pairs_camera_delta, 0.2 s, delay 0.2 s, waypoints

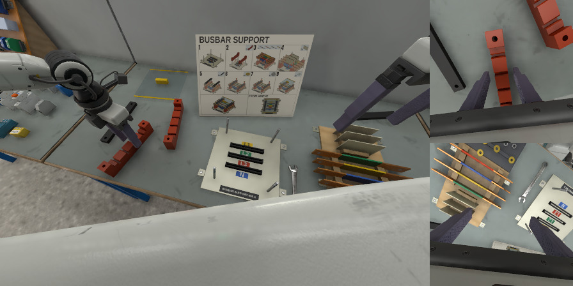R 353 -50 341, 0 53 85, -99 12 -7, 128. L -296 -9 521, 0 53 85, 90 37 -23, 52. Base. Camera 473, 0 -53 -85

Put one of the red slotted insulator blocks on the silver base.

R: position x=+0 y=+0 z=+0 | L: position x=+0 y=+5 z=+9 rotation rx=+0.4 ry=+0.5 rz=+0.2 | base forward=+0 left=+0 turn_left=+0.0
